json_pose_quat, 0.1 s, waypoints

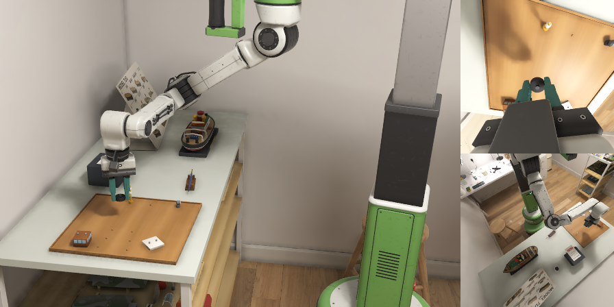R 685 349 931, 0 0 -100, -81 -59 0, 29. Base. Camera -148 1606 1692, 33 -86 -39, -93 -37 2
{"arm": {"position": [0.685, 0.349, 0.931], "rotation": [0.002, -0.892, 0.453, 0.001], "gripper": 0.029}, "base": [0.000, 0.000, 0.000]}

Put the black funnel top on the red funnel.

{"arm": {"position": [0.689, 0.315, 1.003], "rotation": [-0.001, -0.892, 0.452, 0.001], "gripper": 0.027}}
